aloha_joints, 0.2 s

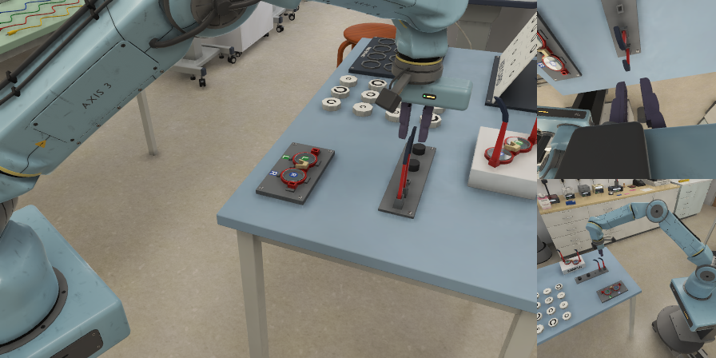R joints 39 48 29 68 -48 84 -56, 626 -259 150, -4 -1 -100, 38 -92 0, 18. Torso joints 490. Base. Camera 35 -595 534, 54 61 -58, 73 -69 -4
[0.677, 0.843, 0.511, 1.194, -0.845, 1.466, -0.978, 0.25, 0.490, 0.000, 0.000, 0.000]

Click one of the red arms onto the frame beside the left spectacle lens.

[0.676, 0.843, 0.511, 1.200, -0.844, 1.460, -0.972, 0.25, 0.490, 0.000, 0.000, 0.000]
